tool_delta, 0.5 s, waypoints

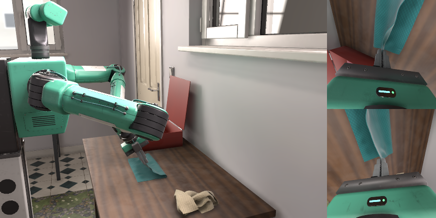R -92 527 1218, 42 89 16, 85 -45 27, 2. L -152 527 1442, 43 89 14, -85 45 -27, 2. Base. Camera 618, 0 23 97, 100 2 0

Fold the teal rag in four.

R498449526482499500499 L500550525517498501499 B500500500
